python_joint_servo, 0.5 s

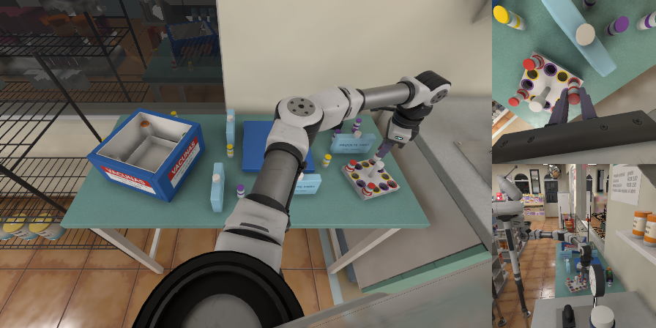R joints 30 92 92 61 87 89 44, 568 -568 80, -1 0 -100, 72 -69 -1, 21. Torso joints 614. Base. Head -16 52. Camera 243 -21 599, 59 -17 -79, -27 -96 0
arm.servo_j([0.516, 1.607, 1.608, 1.057, 1.510, 1.558, 0.765])
arm.gripper.move(0.021)
torso.move(0.614)
base.move(0.000, 0.000, 0.000)
head.move(-0.275, 0.905)

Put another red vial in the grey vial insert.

arm.servo_j([0.514, 1.596, 1.615, 1.062, 1.518, 1.544, 0.763])
arm.gripper.move(0.013)
